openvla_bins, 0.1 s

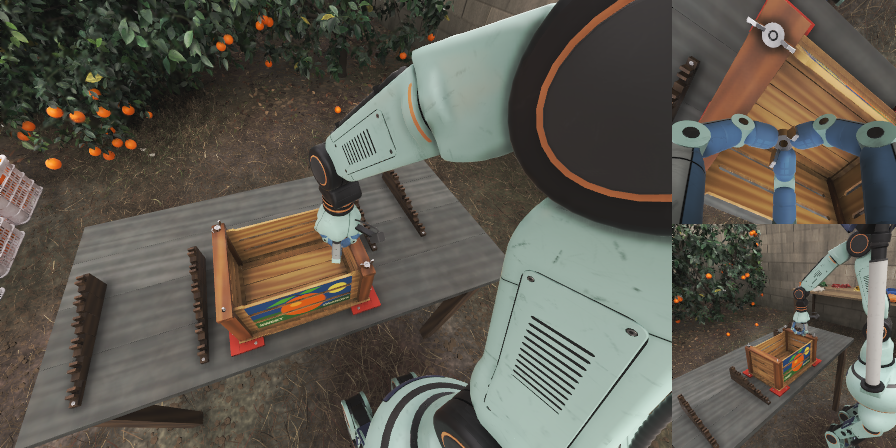R 6 56 615, 1 61 79, -91 34 -25, 10, tips 0 -14 133, 12 7 132, -10 6 132. Base. Head -18 52. Camera 721, 0 -62 -79

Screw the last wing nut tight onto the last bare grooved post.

110 136 121 128 102 95 0 128 128 128 128 128 128 128 128 128 128 128 128 128 128
